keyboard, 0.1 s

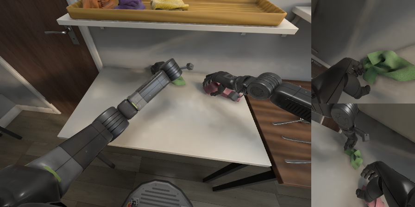R 254 439 437, -17 94 30, -47 -34 81, 40, tips 15 19 124, 21 74 125, 4 74 125, -13 75 121, -27 76 110. L 26 468 568, -8 96 27, 27 28 -92, 40, tips 15 -19 124, 21 -74 125, 4 -74 125, -13 -75 122, -28 -77 109. Base. Head 8 46. Camera 535, -1 78 62, 100 2 0

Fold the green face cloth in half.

R> r1 s1 L> r1 s1 B 4 0 0.0
